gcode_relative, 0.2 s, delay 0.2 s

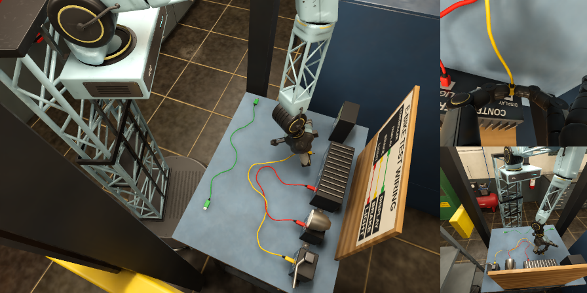R 676 -42 72, 40 6 -92, -1 100 6, 6, tips 0 -19 157, 30 128 154, 0 10 159, -30 127 155. Base. Camera 409 -576 1038, -7 50 -86, 100 4 -5

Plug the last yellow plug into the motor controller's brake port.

G91 G1 X-1.8 Y-18.6 Z-11.0 A-0.6 B-2.1 C-8.0 S0.0
